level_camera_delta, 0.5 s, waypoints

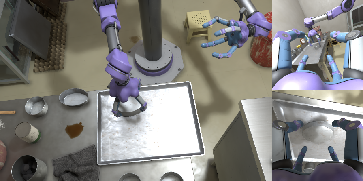R -139 1022 492, 1 100 -3, 84 -3 -54, 132, tips 0 -75 179, 76 0 179, 0 76 179, -76 0 179. L 252 897 724, -94 -14 -31, -24 -37 90, 119, tips 0 70 179, 69 0 179, 0 -69 179, -69 0 179. Camera 1094, -9 88 47, 99 10 0

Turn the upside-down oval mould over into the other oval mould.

R499530498500501500484t500508500i491500500m500491500r509500500 L500500500500500500501t500500500i500500500m500500500r500500500
